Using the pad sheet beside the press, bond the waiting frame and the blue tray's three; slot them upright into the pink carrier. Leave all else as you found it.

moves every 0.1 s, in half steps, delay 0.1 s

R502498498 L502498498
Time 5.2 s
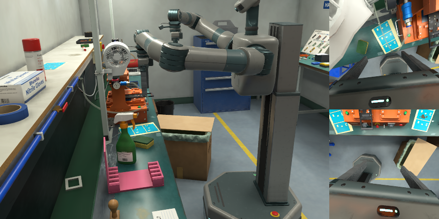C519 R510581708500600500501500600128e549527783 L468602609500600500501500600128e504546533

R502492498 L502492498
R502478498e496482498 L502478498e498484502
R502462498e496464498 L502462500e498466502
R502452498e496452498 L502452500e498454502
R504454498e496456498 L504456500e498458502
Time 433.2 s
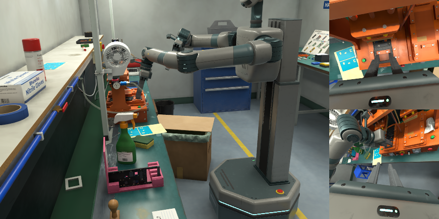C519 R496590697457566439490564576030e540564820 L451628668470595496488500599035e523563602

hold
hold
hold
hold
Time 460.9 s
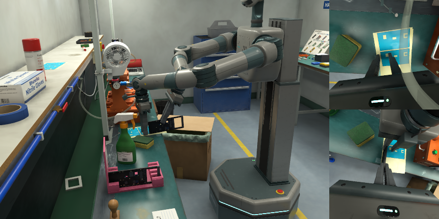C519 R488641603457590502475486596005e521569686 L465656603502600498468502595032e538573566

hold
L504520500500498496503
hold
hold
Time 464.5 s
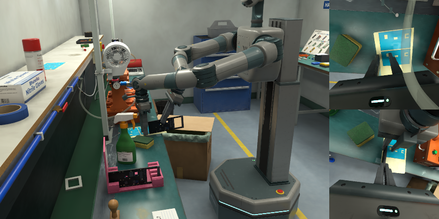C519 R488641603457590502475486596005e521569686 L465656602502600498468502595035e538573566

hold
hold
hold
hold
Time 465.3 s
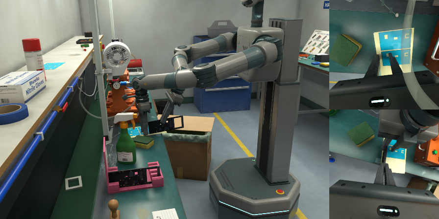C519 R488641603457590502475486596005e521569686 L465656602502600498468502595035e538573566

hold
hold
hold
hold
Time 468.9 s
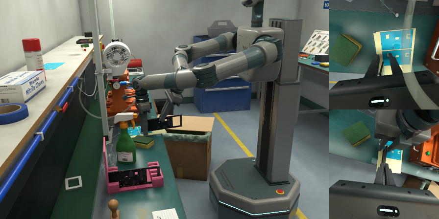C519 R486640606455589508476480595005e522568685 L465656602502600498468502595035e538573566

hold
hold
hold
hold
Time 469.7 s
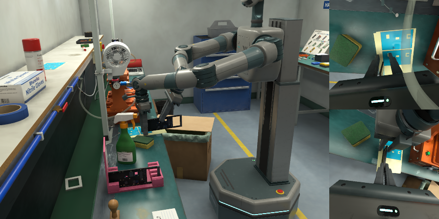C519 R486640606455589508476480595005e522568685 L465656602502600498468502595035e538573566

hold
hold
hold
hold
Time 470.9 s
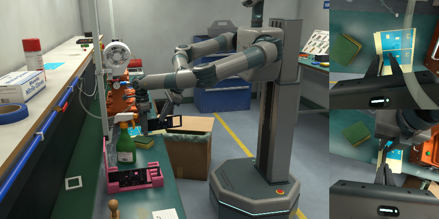C519 R486640606455589508476480595005e522568685 L465656602502600498468502595035e538573566

hold
hold
hold
hold
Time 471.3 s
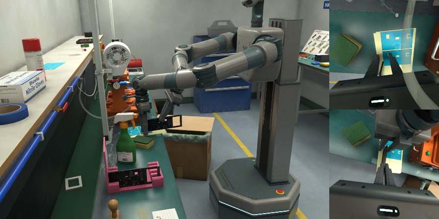C519 R486640606455589508476480595005e522568685 L465656602502600498468502595035e538573566

hold
hold
hold
hold
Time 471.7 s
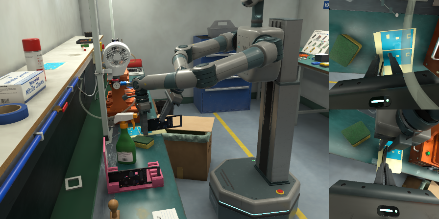C519 R486640606455589508476480595005e522568685 L465656602502600498468502595035e538573566

hold
hold
hold
hold
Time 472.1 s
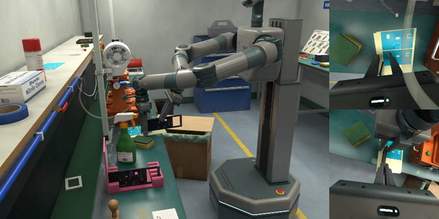C519 R486640606455589508476480595005e522568685 L465656602502600498468502595035e538573566

hold
hold
hold
hold
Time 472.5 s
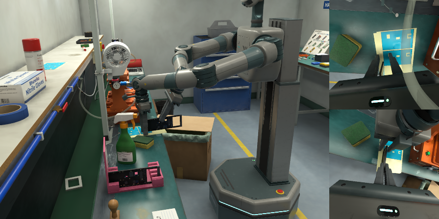C519 R486640606455589508476480595005e522568685 L465656602502600498468502595035e538573566

hold
hold
hold
hold
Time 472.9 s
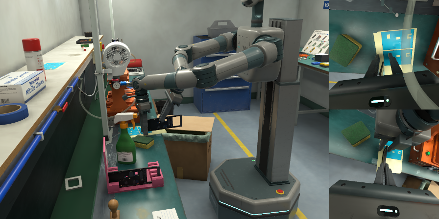C519 R486640606455589508476480595005e522568685 L465656602502600498468502595035e538573566

hold
hold
hold
hold
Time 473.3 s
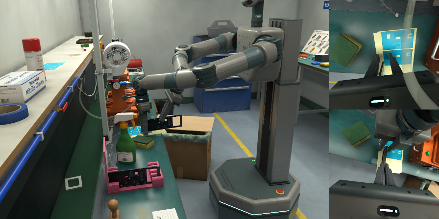C519 R486640606455589508476480595005e522568685 L465656602502600498468502595035e538573566

hold
hold
hold
hold
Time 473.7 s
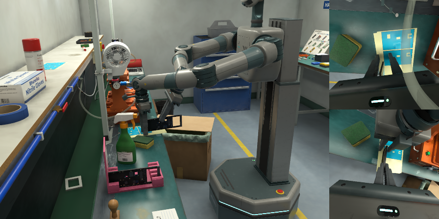C519 R486640606455589508476480595005e522568685 L465656602502600498468502595035e538573566

hold
hold
hold
hold
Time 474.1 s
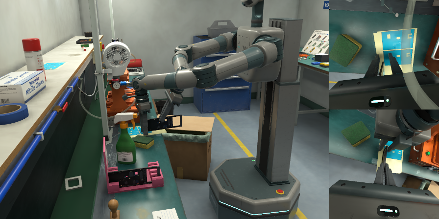C519 R486640606455589508476480595005e522568685 L465656602502600498468502595035e538573566

hold
hold
hold
hold
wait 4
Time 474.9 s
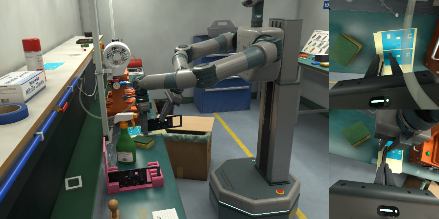C519 R486640606455589508476480595005e522568685 L465656602502600498468502595035e538573566

hold
hold
hold
hold
hold
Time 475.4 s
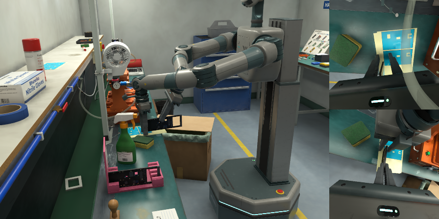C519 R486640606455589508476480595005e522568685 L465656603502600498468502595035e538573566

hold
hold
hold
hold
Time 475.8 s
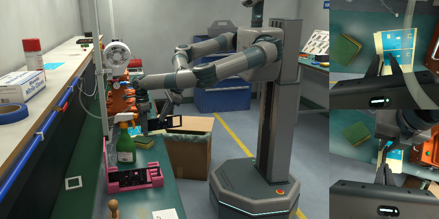C519 R486640606455589508476480595005e522568685 L465656603502600498468502595035e538573566

hold
hold
hold
hold
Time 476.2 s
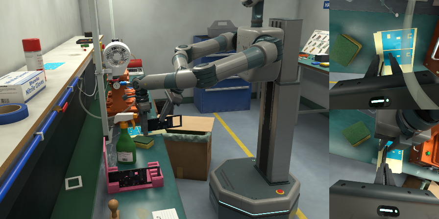C519 R486640606455589508476480595005e522568685 L465656603502600498468502595035e538573566

hold
hold
hold
hold
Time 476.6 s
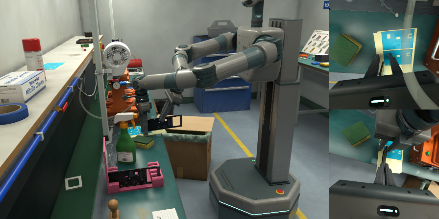C519 R486640606455589508476480595005e522568685 L465656603502600498468502595035e538573566

hold
hold
hold
hold
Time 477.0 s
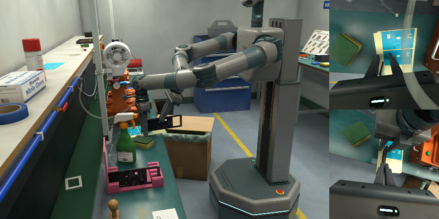C519 R486640606455589508476480595005e522568685 L465656603502600498468502595035e538573566

hold
hold
hold
hold
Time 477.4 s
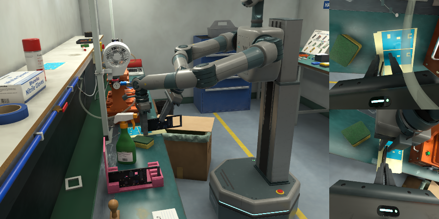C519 R486640606455589508476480595005e522568685 L465656603502600498468502595035e538573566

hold
hold
hold
hold
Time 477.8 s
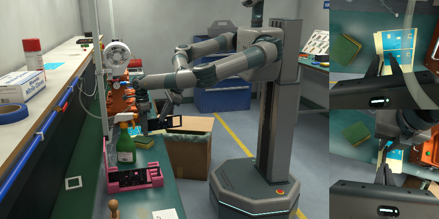C519 R486640606455589508476480595005e522568685 L465656603502600498468502595035e538573566

hold
hold
hold
hold
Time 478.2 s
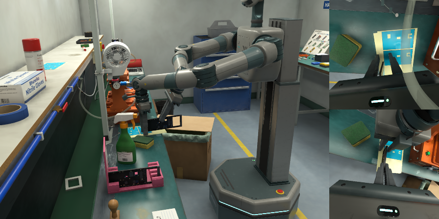C519 R486640606455589508476480595005e522568685 L465656603502600499468502595035e538573566

hold
hold
hold
hold
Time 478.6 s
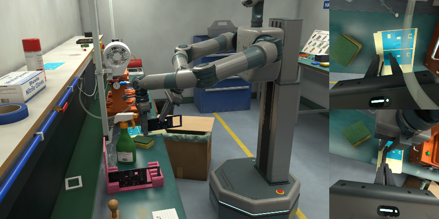C519 R486640606455589508476480595005e522568685 L465656603502600498468502595035e538573566

hold
hold
hold
hold
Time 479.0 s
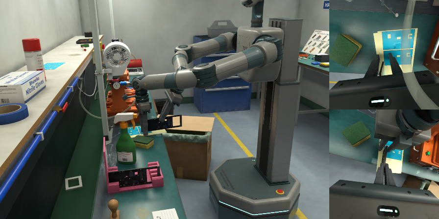C519 R486640606455589508476480595005e522568685 L465656603502600499468502595035e538573566

hold
hold
hold
hold
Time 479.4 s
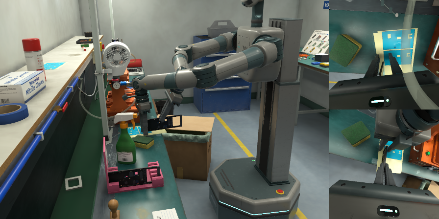C519 R486640606455589508476480595005e522568685 L465656603502600499468502595035e538573566

hold
hold
hold
hold
